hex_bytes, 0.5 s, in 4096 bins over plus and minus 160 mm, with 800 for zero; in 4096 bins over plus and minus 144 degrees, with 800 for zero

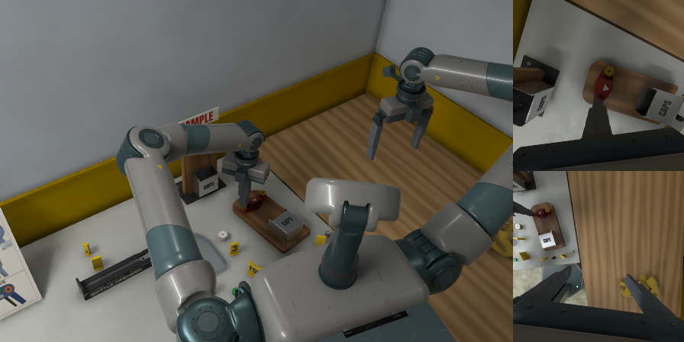R 413 928 1070, 0 100 0, 93 0 37, 128. L 21 1180 1091, 0 100 0, 94 0 -34, 0. Base. Camera 1239, 3 69 72, 100 -5 0

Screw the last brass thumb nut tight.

8008008008008008000008027F97FF7FF801495FFF800800800
